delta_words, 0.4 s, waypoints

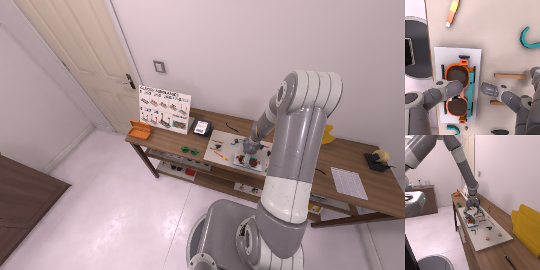R 282 818 452, -5 100 1, 29 0 96, 29, tips 0 -28 159, 30 108 169, 0 24 160, -30 107 170. Base. Camera 869, 0 80 61, 100 0 0

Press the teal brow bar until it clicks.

R right 9 up 9 near 21 tipnear 2 tipright 1 open 16t500494499i500516488m500509500r500517488 B500500500
